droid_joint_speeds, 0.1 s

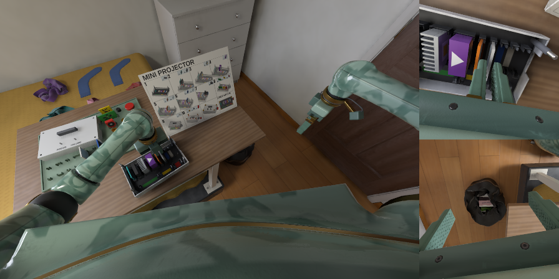R joints 36 69 -43 99 103 -102 20, 400 -442 980, 0 0 -100, -56 83 0, 110. L joints 28 25 -44 96 76 -121 -68, 403 169 875, 0 0 -100, 47 -88 0, 9. Torso joints 445. Base. Head -8 60. Camera 100 -9 1465, 49 -7 -87, -13 -99 0

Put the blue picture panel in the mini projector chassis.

[-0.01, 0.00, 0.00, -0.01, 0.00, 0.01, -0.01, 0.00, 0.04, 0.37, 0.31, 0.09, 0.35, -0.10, -0.26, 0.91, 0.002, 0.000, 0.000, 0.00, 0.00, 0.00]
